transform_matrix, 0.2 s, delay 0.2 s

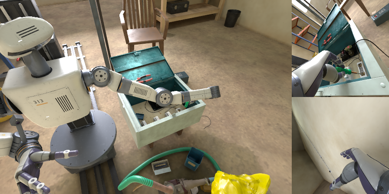R 498 53 818, 46 89 1, 80 -43 41, 96, tips 15 -12 123, 21 106 124, 4 106 125, -13 107 122, -28 104 102. L 149 759 396, -9 -24 -97, 95 26 -15, 9, tips 15 -34 124, 23 -55 124, 7 -61 126, -10 -43 56, -22 -41 51. Base. Camera 702 199 1200, -65 27 -71, 41 91 -2
right matrix: -0.370 0.805 0.464 0.498 0.180 -0.428 0.886 0.053 0.911 0.411 0.013 0.818; gripper: 0.096; thumb: 0.015 -0.012 0.123; index: 0.021 0.106 0.124; middle: 0.004 0.106 0.125; ring: -0.013 0.107 0.122; little: -0.028 0.104 0.102
left matrix: -0.287 0.953 -0.093 0.149 0.937 0.259 -0.236 0.759 -0.201 -0.155 -0.967 0.396; gripper: 0.009; thumb: 0.015 -0.034 0.124; index: 0.023 -0.055 0.124; middle: 0.007 -0.061 0.126; ring: -0.010 -0.043 0.056; little: -0.022 -0.041 0.051
base: 0.000 0.000 0.000

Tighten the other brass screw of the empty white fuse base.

right matrix: -0.370 0.805 0.464 0.498 0.180 -0.428 0.886 0.053 0.912 0.411 0.013 0.818
left matrix: -0.286 0.954 -0.094 0.148 0.937 0.258 -0.236 0.757 -0.200 -0.156 -0.967 0.395; gripper: 0.000; thumb: 0.015 -0.044 0.121; index: 0.023 -0.052 0.123; middle: 0.006 -0.054 0.123
